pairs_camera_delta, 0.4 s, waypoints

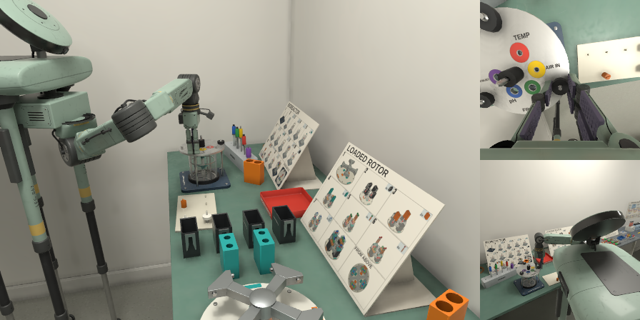R -177 -47 1371, 3 93 37, -1 37 -93, 26. Base. Camera 624, -3 -93 -36

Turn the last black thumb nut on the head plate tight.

position x=+1 y=+0 z=-1 rotation rx=+1.6 ry=+52.6 rz=+20.5 grip=-7 | base forward=+0 left=+0 turn_left=+0.0
